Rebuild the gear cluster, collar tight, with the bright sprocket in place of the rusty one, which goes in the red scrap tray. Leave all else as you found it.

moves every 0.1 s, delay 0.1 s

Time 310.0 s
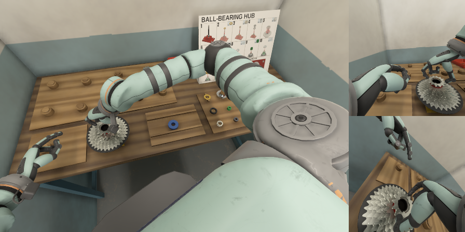C558 R445619314500600495402501518034t513507594i513571595m505538553e535566343 L427609288546571553561518423000t527434580i524408602m504466554e426617182

hold
R501501500
R501502500
R500501499
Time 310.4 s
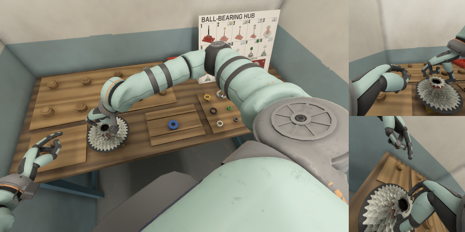C558 R445619314500600495402501518034t513507594i513571595m505538553e535566343 L427609288546571553561518423000t527434580i524408602m504466554e426617182

R500500499
hold
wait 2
R501501499
R500502499500501501500
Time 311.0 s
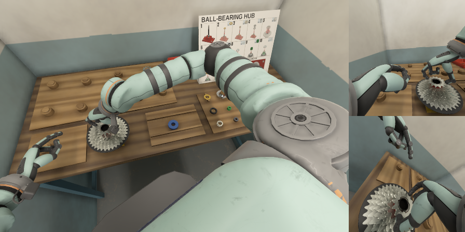C558 R445619314500600495402501518034t513507594i513571595m505538553e535567343 L427609288546571553561518423000t527434580i524408602m504466554e426617182

R500502499
R500502499
R501503499
R501503500
